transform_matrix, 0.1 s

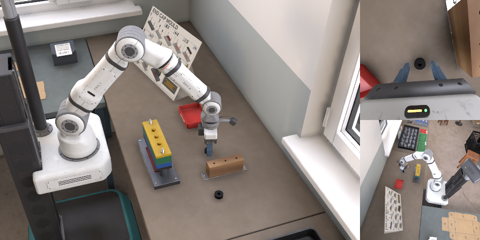R 554 -164 770, -1 1 -100, -28 -96 0, 56. Base. Camera 69 -1370 2015, 22 73 -65, 96 -29 0
matrix: 0.960 -0.281 -0.007 0.554 -0.281 -0.960 0.005 -0.164 -0.008 -0.003 -1.000 0.770; gripper: 0.056
base: 0.000 0.000 0.000

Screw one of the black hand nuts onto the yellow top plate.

matrix: 0.959 -0.285 -0.006 0.554 -0.285 -0.959 0.005 -0.164 -0.008 -0.003 -1.000 0.757
